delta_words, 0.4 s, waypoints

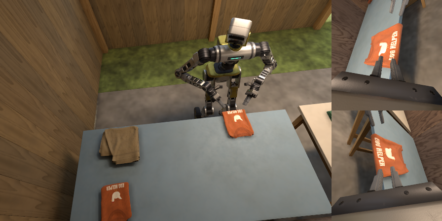R 377 1350 842, 64 50 -59, 5 -79 -61, 22. L 550 1349 856, -54 49 -68, -5 79 61, 22. Base. Camera 1426, -6 85 52, 100 6 0

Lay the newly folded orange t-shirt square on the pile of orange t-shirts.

R left 7 down 44 away 26 tipnear 27 cw 4 tipright 1 L right 4 down 43 away 27 tipnear 27 ccw 4 tipright 4 B500500500
